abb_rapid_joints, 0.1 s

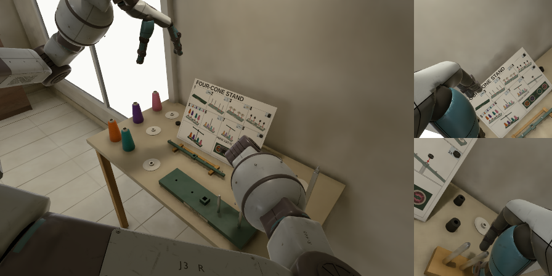R joints 81 39 -90 99 23 -68 73, 762 -133 97, 10 -14 -99, 100 1 10, 10, tips 21 36 153, 23 80 155, 8 54 93. L joints 67 51 -22 129 56 -109 45, 599 272 481, 0 0 -100, -100 0 0, 119, tips 21 14 152, 30 -130 154, 6 -130 154. Torso joints 519. Base. Camera 204 -492 789, 49 62 -61, 79 -61 1
T_ROB_R: MoveAbsJ [81.1,39.2,-89.5,98.8,22.9,-68.0,73.0], vmax, fine, tool0;
T_ROB_R: g_MoveTo 10.5;
T_ROB_R: Set_thumb [21.4,36.1,153.0];
T_ROB_R: Set_index [23.5,79.7,154.6];
T_ROB_R: Set_middle [8.3,54.2,93.0];
T_ROB_L: MoveAbsJ [66.9,50.8,-22.4,128.8,55.8,-108.9,45.3], vmax, fine, tool0;
T_ROB_L: g_MoveTo 119.0;
T_ROB_L: Set_thumb [21.4,13.5,151.9];
T_ROB_L: Set_index [29.9,-129.6,153.6];
T_ROB_L: Set_middle [5.8,-130.1,154.5];
Set_torso [519.4];
Set_base [0.0,0.0,0.0];

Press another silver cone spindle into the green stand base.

T_ROB_R: MoveAbsJ [81.0,39.3,-89.5,98.8,22.8,-68.0,73.0], vmax, fine, tool0;
T_ROB_R: g_MoveTo 9.8;
T_ROB_R: Set_thumb [21.4,37.5,153.0];
T_ROB_R: Set_index [23.4,78.9,154.6];
T_ROB_R: Set_middle [8.2,54.2,92.7];
Set_base [0.2,-0.2,0.0];
